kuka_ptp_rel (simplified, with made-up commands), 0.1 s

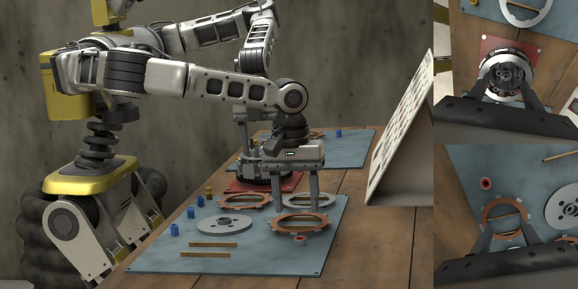R joints 95 46 -111 77 -82 74 -62, 521 -309 46, 0 0 -100, -100 -1 0, 57. L joints 100 15 -107 103 -83 74 -4, 380 4 77, 0 0 -100, 100 1 0, 64. Torso joints 390. Base. Camera 801 -1585 471, -31 93 -22, 95 29 -10

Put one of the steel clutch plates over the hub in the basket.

R: PTP_REL {A1 -0.04, A2 0.01, A3 -0.01, A4 0.00, A5 -0.02, A6 -0.05, A7 0.00}
L: PTP_REL {A1 0.18, A2 -0.18, A3 -0.61, A4 -0.04, A5 0.09, A6 -0.60, A7 0.26}
L: GRIP(70.2)
